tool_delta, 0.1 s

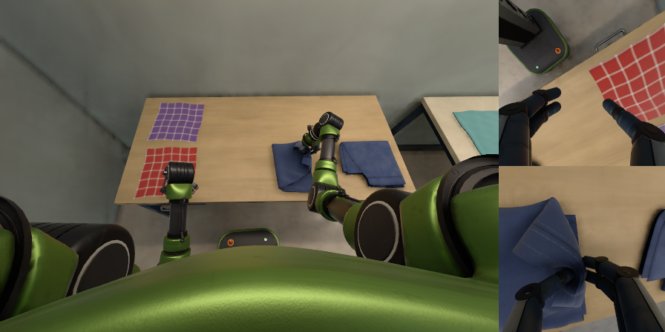R 325 838 479, 23 97 1, 97 -23 8, 5, tips 0 -15 143, 12 8 144, -12 7 145. L -277 748 261, 0 100 0, -81 0 59, 61, tips 0 40 146, 12 -38 147, -12 -38 146. Base. Camera 1741, 0 91 42, 100 0 0

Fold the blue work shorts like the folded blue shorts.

R500511532502501500495t500516493i500487494m500487494 L500500500500500500499t500500499i500500499m500500500 B500500500
